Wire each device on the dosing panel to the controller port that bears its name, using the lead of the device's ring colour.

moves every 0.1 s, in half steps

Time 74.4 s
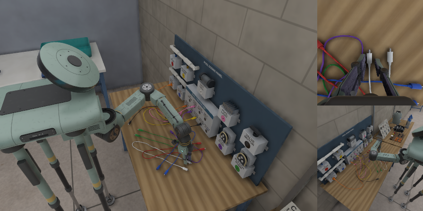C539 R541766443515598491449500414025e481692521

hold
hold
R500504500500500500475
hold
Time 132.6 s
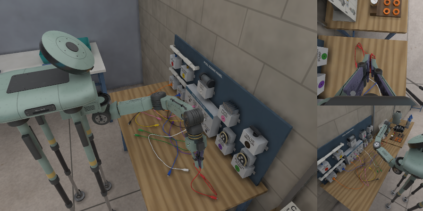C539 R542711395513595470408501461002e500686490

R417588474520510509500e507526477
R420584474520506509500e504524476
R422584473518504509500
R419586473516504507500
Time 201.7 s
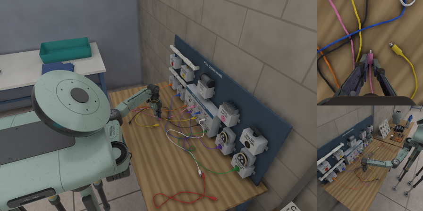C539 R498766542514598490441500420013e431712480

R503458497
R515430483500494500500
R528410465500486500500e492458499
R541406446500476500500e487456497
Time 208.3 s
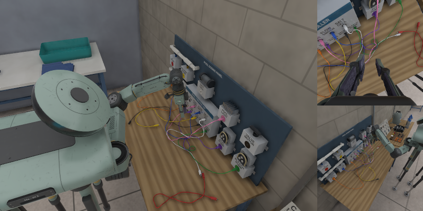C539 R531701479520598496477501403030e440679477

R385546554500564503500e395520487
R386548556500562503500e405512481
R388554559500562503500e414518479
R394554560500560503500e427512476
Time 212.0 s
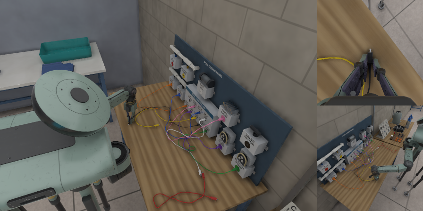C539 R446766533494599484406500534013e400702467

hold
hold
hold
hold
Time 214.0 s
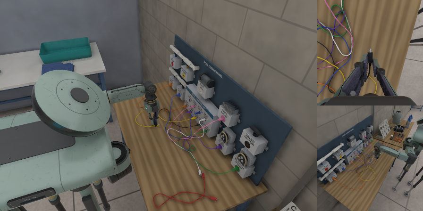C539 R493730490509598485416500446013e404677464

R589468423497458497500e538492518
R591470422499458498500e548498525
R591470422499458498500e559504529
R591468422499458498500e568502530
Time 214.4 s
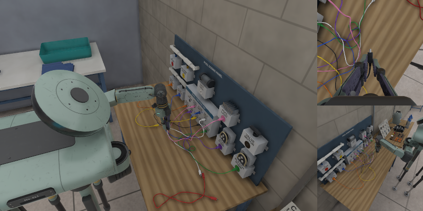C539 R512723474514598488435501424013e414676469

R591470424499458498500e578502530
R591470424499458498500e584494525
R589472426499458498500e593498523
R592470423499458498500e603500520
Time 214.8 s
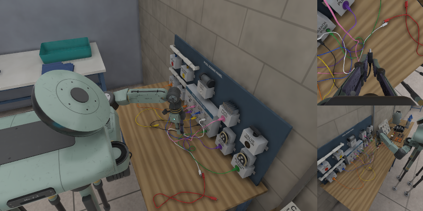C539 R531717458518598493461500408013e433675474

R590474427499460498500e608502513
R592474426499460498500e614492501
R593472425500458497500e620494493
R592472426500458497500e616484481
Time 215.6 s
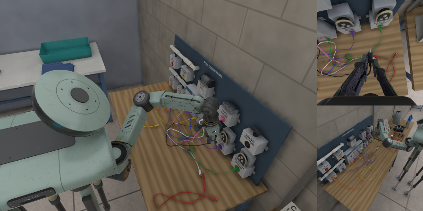C539 R570706427519598504520500402013e482671467

R596478438500472497500
R591480450502480499500
R580484462502490499500
R559492481500496497500
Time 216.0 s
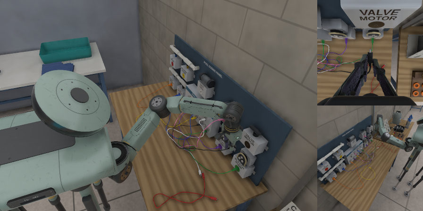C539 R587702416518598507534500406013e502669453

R537496496
R518500503
hold
hold
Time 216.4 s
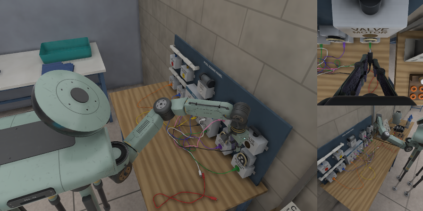C539 R594701415520598507535500406013e506669450

hold
R516500507
R531500513
R534502514e521500481
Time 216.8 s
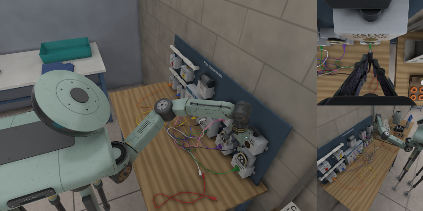C539 R597701416519598507535500406013e508670449

R527502511e512496486
R522498508
R516498507
R515500506
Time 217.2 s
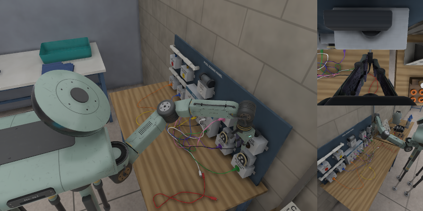C539 R602701418519598507535500406013e511669446

R518500506
R521502506
R522502508
R519502508
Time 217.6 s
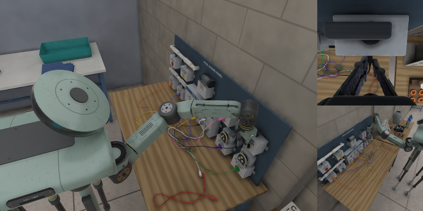C539 R604701419518598507535500406013e513670444

R515502506
hold
hold
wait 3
R505502503
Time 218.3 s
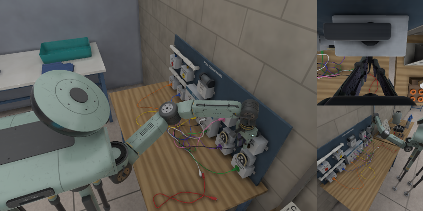C539 R604701419517598507535500406013e513670443

R497502500
hold
R497500500
R497500500
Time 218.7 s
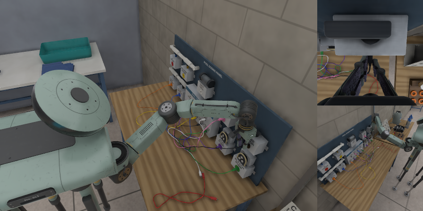C539 R604701419520598507535500406013e512670445

hold
R497500500500500500517
hold
hold
hold
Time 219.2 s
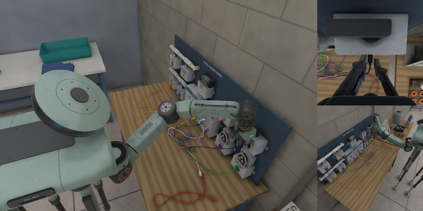C539 R604701419520598507534500406024e512670445

hold
hold
R497498500
R488484494
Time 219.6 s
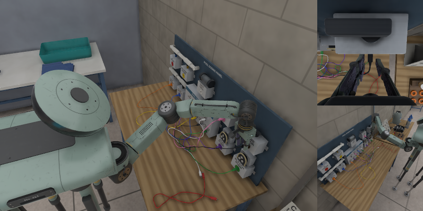C539 R603701419520598507535500406030e511670445

R474466487
R448452470501504502500e471470508
R424450453500512503500e460466517
R413474437500526503500e460480527
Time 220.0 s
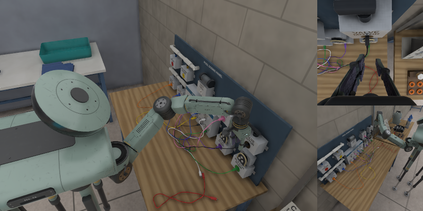C539 R591692411520598506529500404030e506665447

R417506428500538503500e468502531
R432548429498540504500e484524531
R447578435498538504500e495540529
R462598443498534504500e504546525
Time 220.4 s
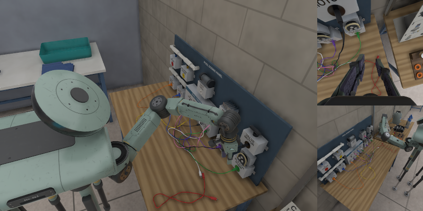C539 R578703397520598501502501400030e502668454

R471608451500530503500
R479612458500528503500
R484612464500524503500e514558514
R486616467498524501500e514560512
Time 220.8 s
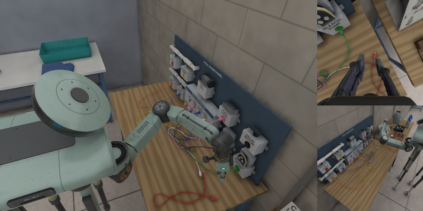C539 R574726389518598498483501401030e504679457

R490616472498522501500e513558510
R493608475498520501500e514552504
R495594478498516501500
R495570484500510500500
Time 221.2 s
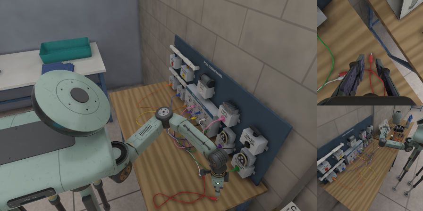C539 R573748384517598495470500405030e507691459

R497540493500504500500
R499518498
hold
hold
R500500500
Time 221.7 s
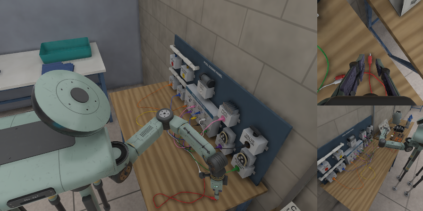C539 R572752383517598495469500405030e508694459

R498502501
R488512504
R479524509
R479540509500502500500
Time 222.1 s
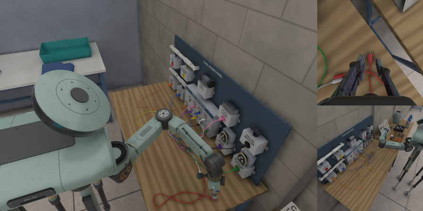C539 R569755384517598495469500405030e506695460

R485550507e492520509
R493550503e495516507
R497538500
R500526500
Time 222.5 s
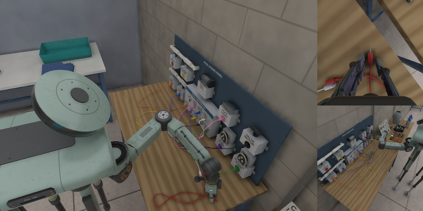C539 R568764385516598495468500405030e505699462

R500516500500500500470
R500506500
R500502500
hold
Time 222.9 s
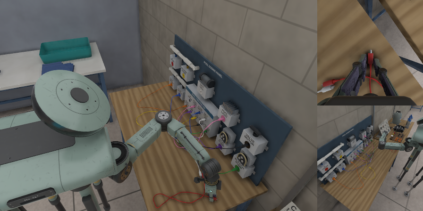C539 R568766385517598495468500405015e505700462

hold
hold
hold
hold
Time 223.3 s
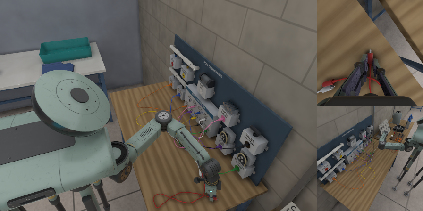C539 R568766385517598495468500405013e505700462

hold
hold
R500494500
R500478500
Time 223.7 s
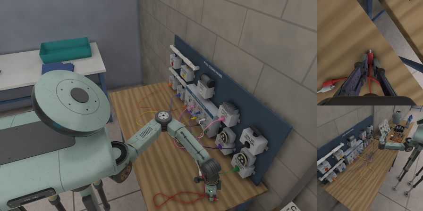C539 R568765385516598495468500405013e505700462

R498458504
R490430516504494499500
R479412535506486498500e468444515
R468408559507478497500e449436523
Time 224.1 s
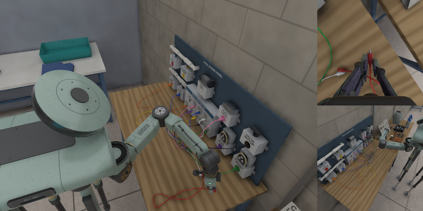C539 R565750390519598498474503403013e502693463

R460420578510474497500e436442529
R457432591512474498500e425450532
R458440598510476500500e420462531
R459444605510478500500e414470531
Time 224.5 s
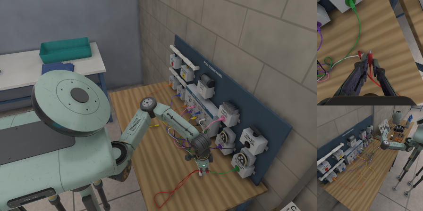C539 R556736409520598509492510401013e486683470

R460450607510480500500e412474527
R463452610510480500500e414478523
R464454608508482501500e417484518
R468456610508482501500e422488514
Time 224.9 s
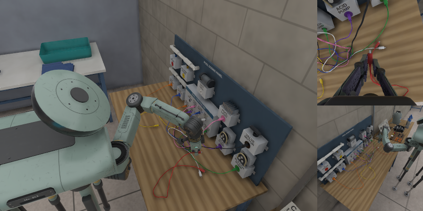C539 R548725431519597517506516402013e468678475

R471458613508482501500e425488509
R473460614508484501500e433490506
R476462614508484501500e443492502
R479462614508484501500e449492500
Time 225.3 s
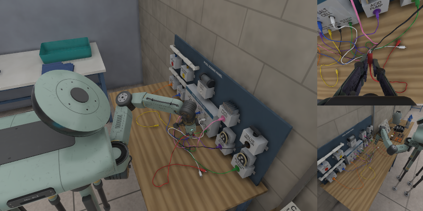C539 R543717455516596524517522404013e454677476

R480462616508484501500e458492498
R483464616508486501500e466492496
R486464617507486499500e472492497
R487464618507486499500e482492497
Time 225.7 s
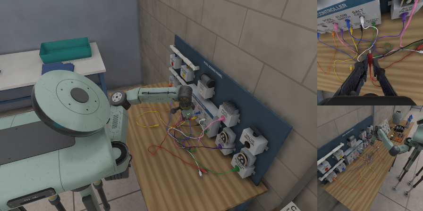C539 R539709479513595530527525407013e446675476

R486466617506488501500e489490496
R486468617506490501500e495492497
R488470607506494501500e500494497
R490476580e504496499
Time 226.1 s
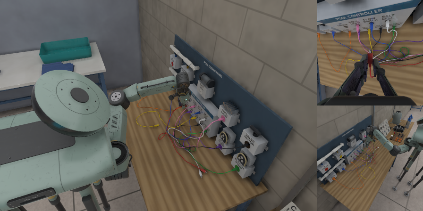C539 R537703501510594533532528410013e445674475

R492484550503498500500e502496499
R496492521
R499498506
hold
hold
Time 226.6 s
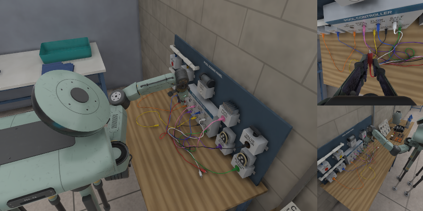C539 R536701507510594534533529410013e445673475

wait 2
B500502500
B500505500
B500508500
B500512500
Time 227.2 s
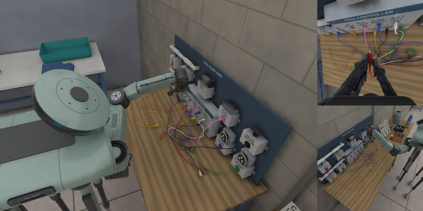C539 R535701509510594534533529410013e444673477

B500516500
B500519500
B500522500
B500526499
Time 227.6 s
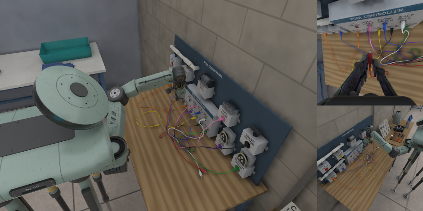C539 R532701516510594534533529410013e442673484

B500529499
B500531500
B500533500
B499536500
